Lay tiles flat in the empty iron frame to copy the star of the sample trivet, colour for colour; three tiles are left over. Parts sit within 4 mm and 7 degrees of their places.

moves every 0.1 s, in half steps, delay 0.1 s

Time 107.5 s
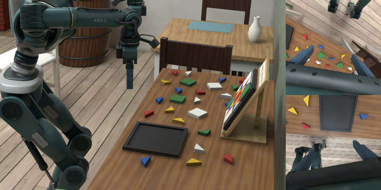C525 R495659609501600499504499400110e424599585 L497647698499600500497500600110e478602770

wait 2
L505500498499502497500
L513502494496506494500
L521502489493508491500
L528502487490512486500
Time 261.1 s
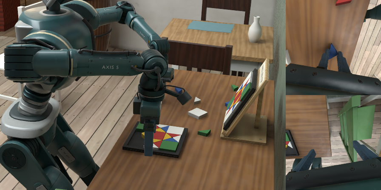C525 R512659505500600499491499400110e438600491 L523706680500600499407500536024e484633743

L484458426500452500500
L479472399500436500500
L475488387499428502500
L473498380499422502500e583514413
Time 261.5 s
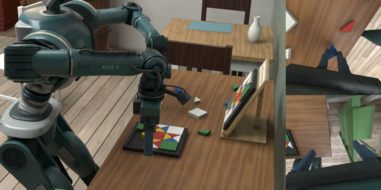C525 R512659505500600499491499400110e438600491 L519699664500600500400500499024e493633736

L473500380499420502500e578514403
L473500380498422499500e568514399
L473500382498422499500
L474498382498420499500
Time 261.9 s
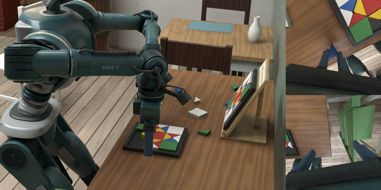C525 R512659505500600499491499400110e438600491 L513699638500600500417500445024e509636716

L474500382498422499500
L474504391497428501500
L478506403499436502500
L486512433500454500500
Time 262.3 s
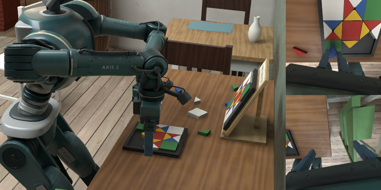C525 R512659505500600499491499400110e438600491 L508699614500600500458500409024e518641691

L492516463498474499500
L497512486498488499500
hold
hold
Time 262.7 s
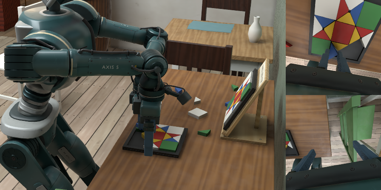C525 R512659505500600499491499400110e438600491 L506701607500600500475500403024e518644681

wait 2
L500502500
L496506501502500501500
L495510502
L497508501
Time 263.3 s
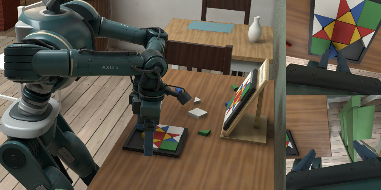C525 R512659505500600499491499400110e438600491 L505702607500600500475500403024e518644681

L498508499
L500506500
L500506500
L504504499
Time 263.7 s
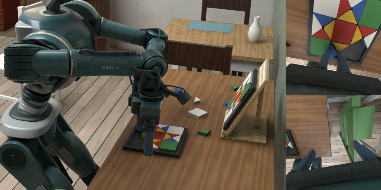C525 R512659505500600499491499400110e438600491 L505704607500600500475500403024e518645681

L504504499
L504502499
L504504501
L502504501
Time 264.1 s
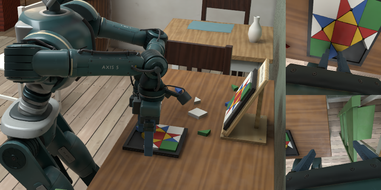C525 R512659505500600499491499400110e438600491 L506704607500600500474500403024e518646681

L500506500
L500506500
L500506500
hold
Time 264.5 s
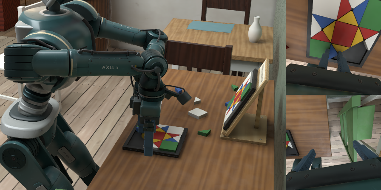C525 R512659505500600499491499400110e438600491 L506706607500600500474500403024e518646681

hold
hold
L500500500499500502510
L500500500499500502507
hold
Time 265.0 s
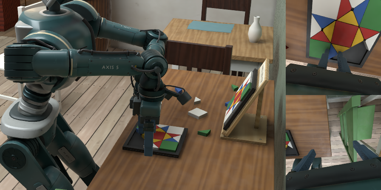C525 R512659505500600499491499400110e438600491 L506706607499600500475500403030e518646681

hold
L499492502
L502476505
L510464520499506497500
L524468558499518497500
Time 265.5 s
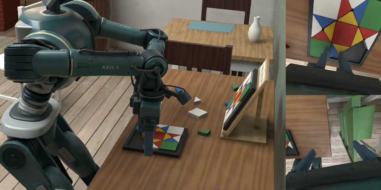C525 R512659505500600499491499400110e438600491 L506704607499600500474500403031e518645682

L537478592500528500500
L543488609500534500500
L546496614500536500516
L547500617502536501500
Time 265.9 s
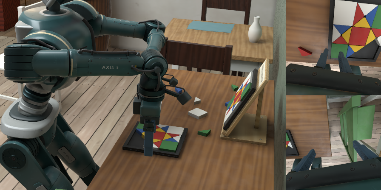C525 R512659505500600499491499400110e438600491 L512699621500600499460499408031e516640700

L546502619502536501500
L546500619500536500500
L547500617500536500500e442478585
L547500617503536499500e442478573
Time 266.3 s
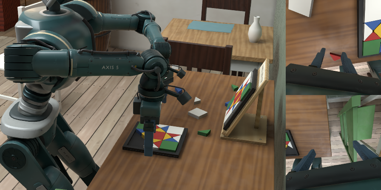C525 R512659505500600499491499400110e438600491 L523699649499600499435499424047e505637722

L547500617503536499500e440482566
L547500617500536500500
L546500619500538500500
L546500619503538499500
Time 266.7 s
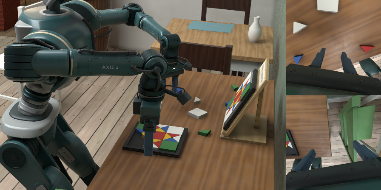C525 R512659505501600499491499400110e438600491 L533699674499600499417499444047e492633737

L544504614503536499500
L542510607500534500500
L536516589500528500500
L522522557502518501500
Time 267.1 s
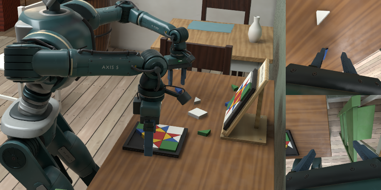C525 R512659505500600499491499400110e438600491 L543700698499600499406499467047e484633743

L509524527503508499500
L504514508501504498500
hold
hold
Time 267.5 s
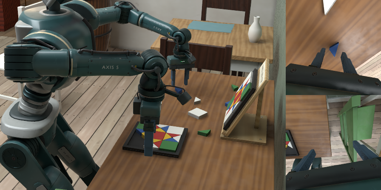C525 R512659505500600499491499400110e438599491 L546704707500600500403499476047e483634744

hold
L500500500
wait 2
L500514500500500500492
L503526499
L503528499
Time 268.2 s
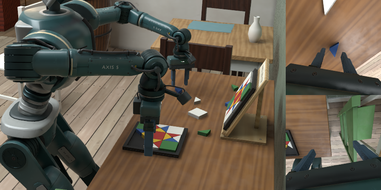C525 R512659505500600499491499400110e438599491 L546704707500600500403500476047e483634744

L500520500501500498481
L500512500
L500504500
hold
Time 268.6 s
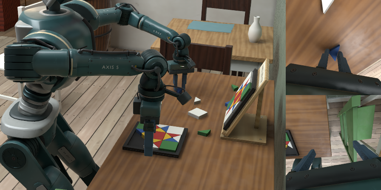C525 R512659505500600499491499400110e438599491 L546709706500600500403500476024e483635743

hold
L500498500
L500492500
L499476497
L498460489
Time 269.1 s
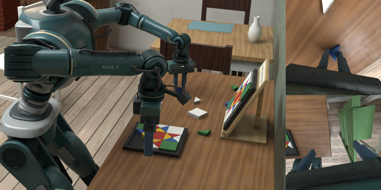C525 R512659505500600499491499400110e438599491 L546709706500600500403500476024e483635743

L488454455499504502500e510484495
L477458417499510502500e521482489
L470474389502514501500
L467490380502514501500
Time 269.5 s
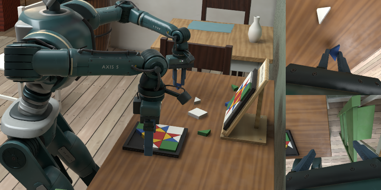C525 R512659505500600499491499400110e438600491 L544700697500600500402500479024e485632742

L465498374500514500500
L465502374497516501500
L465502374497516501500
L465500374500514500500
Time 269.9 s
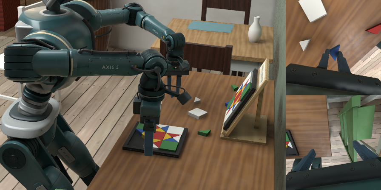C525 R512659505500600499491499400110e438600491 L536699671500600500401500490024e496634733

L465500374500514500500e563504419
L464500376500516500500
L464500376498516499500
L465500374498516499500
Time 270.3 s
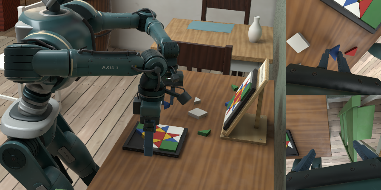C525 R512659505500600499491499400110e438600491 L530699648500600501400500499024e509635716

L465500374499514502500
L465500374499514502500
L464500376498516499500
L464500376498516499500
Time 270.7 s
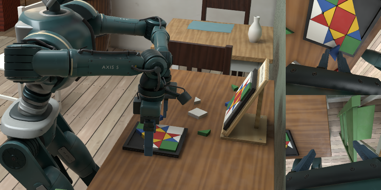C525 R512659505500600499491499400110e438600491 L521699617499600501401499512024e518638692

L466502381498514499500
L470506394498512499500
L478514424498510499500
L488518457
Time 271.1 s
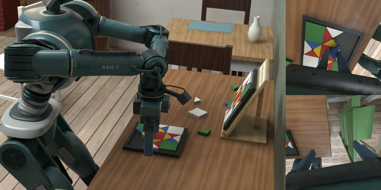C525 R512659505500600499491499400110e438600491 L513699592500600500403499522024e519639667

L497514484
hold
L500500500
hold
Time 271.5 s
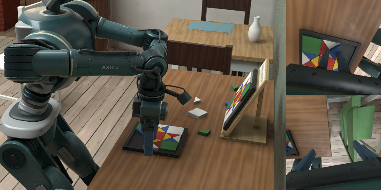C525 R512659505500600499491499400110e438600491 L512702587500600500403500525024e517641662

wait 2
L497502501502502501500
L495504502
L497506503
L499506502
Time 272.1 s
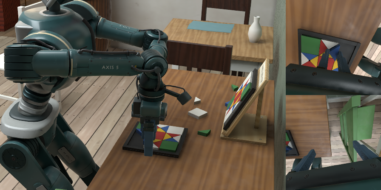C525 R512659505500600499491499400110e438600491 L511702587499600501403499526024e517641661

L500506500
L500506500
L500506500
L502508501
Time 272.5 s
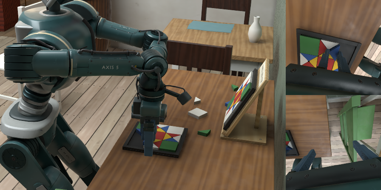C525 R512659505500600499491499400110e438600491 L511704587499600501403499525024e517641662

L503508499
L500506500
L500506500
L500506500
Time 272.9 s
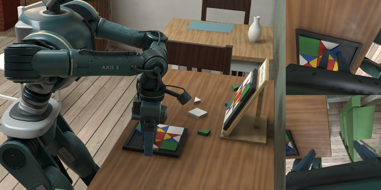C525 R512659505500600499491499400110e438600491 L511705587499600501403499526024e517642662

L500504500
hold
hold
L500500500500500500510
L500500500500500500507
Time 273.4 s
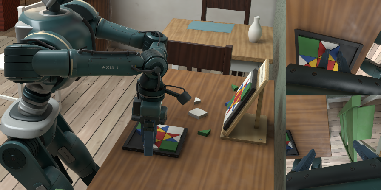C525 R512659505500600499491499400110e438600491 L511706587499600501403499525024e517642661

hold
hold
L500496500
L503482503501502498500
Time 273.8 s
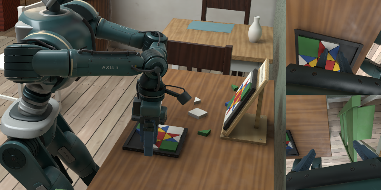C525 R512659505500600499491499400110e438600491 L511706587499600501403499525031e517642661

L509466512499504497500
L530464541498510499500
L555472571500516500500
L571486592500522500500
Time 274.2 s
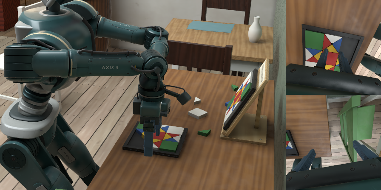C525 R512659505501600499491499400110e438600491 L516699593501600500405501531031e518639666

L575494599500524500540
L577498600502524501540
L577500600502524501540
L578500601500524500533
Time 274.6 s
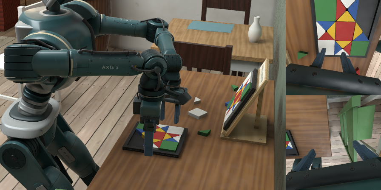C525 R512659505501600499491499400110e438600491 L532698614500600500412500547048e519636685

L578500603500524500500
L578500603503524499500
L577500600503524499500
L570506593500524500500
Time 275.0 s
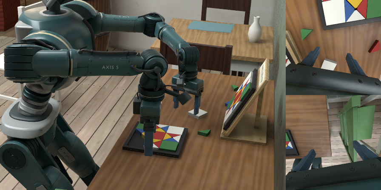C525 R512659505501600499491499400110e438600491 L547698633500600500420500560077e516635701

L564512583500520500500
L544522556500514500500
L523526530503508499500
L507518511
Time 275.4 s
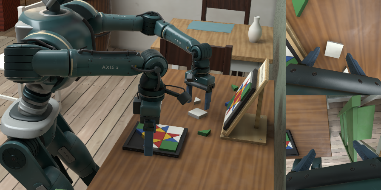C525 R512659505501600499491499400110e438600491 L560701650500600499429500571077e513636708

L501506503
hold
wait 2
L500508500497500501492
L500518500
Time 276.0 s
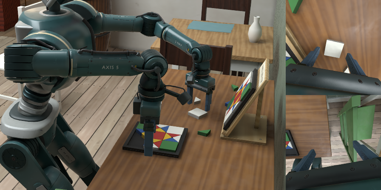C525 R512659505500600499491499400110e438600491 L561703651500600500430500572077e513636708

L500526500
L498528499
L498522499
L500514500500498500481
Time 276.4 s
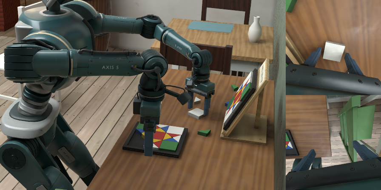C525 R512659505500600499491499400110e438600491 L561708651500600499430500572069e513639708

L502506501
hold
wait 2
L500498500
L500492500
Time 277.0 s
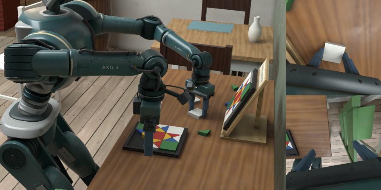C525 R512659505500600499491499400110e438600491 L561710651500600499430500571054e513640708

L498478499
L495464496500504500500
L475454474500514500500
L453454449500524500500
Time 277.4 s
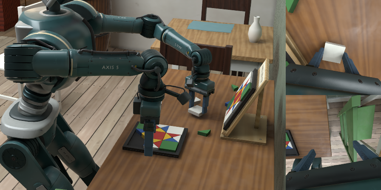C525 R512659505500600499491499400110e438600491 L560705651500600499431500572054e513638708

L435466428500532500500
L424484417500538500500
L419496413500540500500e515496459
L419500413500540500500e518492451
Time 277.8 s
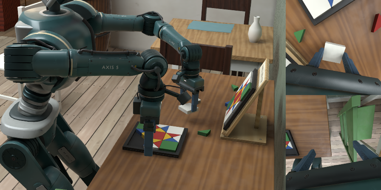C525 R512659505500600499491499400110e438600491 L547698637500600499448501586054e515635705

L419500413500542500500e517500442
L417500413499542502500e515508435
L417498413499540502500e513504428
L418502415500540500500
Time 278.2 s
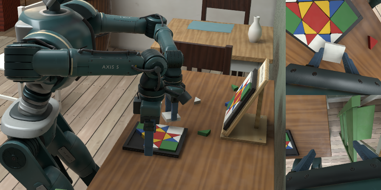C525 R512659505501600499491499400110e438599491 L530698619500600500477501597054e518635693

L419500413500542500500
L419500413500542500500
L425504420500538500500
L436508430500532500500
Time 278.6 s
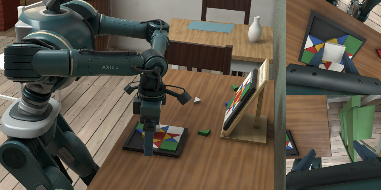C525 R512659505500600499491499400110e438600491 L512698600500600500507500600054e520636675

L456514452498522499500
L475518474498512499500
L491514490
L497504497499502502500
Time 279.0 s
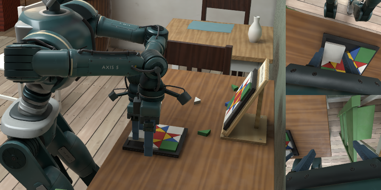C525 R512659505500600499491499400110e438600491 L502701589501600500525500597054e518637663

L500500500
hold
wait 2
L499502502
L499506504502498501500
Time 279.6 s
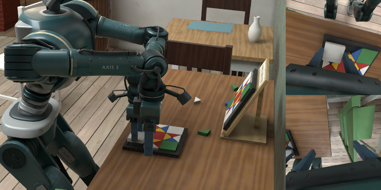C525 R512659505500600499491499400110e438600491 L502702589500600499526501597054e518638663

L498508506504498501500
L499508502
L500508500
L500508500
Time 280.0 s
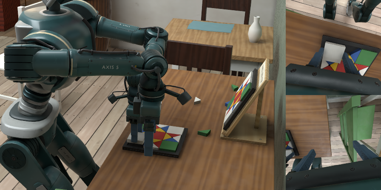C525 R512659505500600499491499400110e438600491 L501703590499600501525499597054e518639662

L500506500
L502506501
L503508499
L502510501
